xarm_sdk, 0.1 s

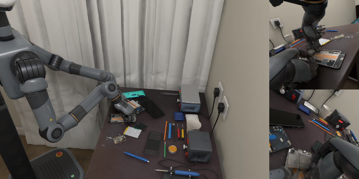R 461 -349 759, -1 3 -100, 46 -89 -3, 0, tips 18 28 124, 23 44 117, 6 44 75, -13 41 67. L 475 -232 732, -28 -29 -92, -24 94 -22, 0, tips 36 -78 95, 30 -110 121, 6 -40 65, -13 -37 59. Camera -87 -1131 1620, 50 66 -57, 79 -61 0
right.set_servo_cartesian([461.0, -348.6, 758.8, -178.4, 0.1, 27.3])
right.set_gripper_position(0)
right.move_thumb(17.9, 27.9, 123.7)
right.move_index(23.4, 43.9, 117.2)
right.move_middle(5.6, 43.5, 75.3)
right.move_ring(-13.1, 40.7, 66.6)
left.set_servo_cartesian([474.7, -232.3, 731.8, -166.5, -19.4, -170.0])
left.set_gripper_position(0)
left.move_thumb(35.6, -77.8, 94.6)
left.move_index(29.5, -110.0, 120.6)
left.move_middle(5.6, -40.5, 64.9)
left.move_ring(-13.0, -37.3, 59.3)

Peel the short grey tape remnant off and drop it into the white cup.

right.set_servo_cartesian([462.0, -349.3, 757.7, -177.9, 0.3, 27.3])
right.set_gripper_position(3)
right.move_thumb(18.0, 28.1, 123.6)
right.move_index(23.5, 43.9, 117.2)
right.move_middle(5.6, 44.0, 75.2)
right.move_ring(-13.1, 40.9, 66.7)
left.set_servo_cartesian([474.0, -229.3, 720.9, -169.2, -19.4, -169.3])
left.move_thumb(35.9, -77.5, 94.8)
left.move_index(30.6, -95.5, 125.1)
left.move_ring(-12.9, -37.1, 59.2)
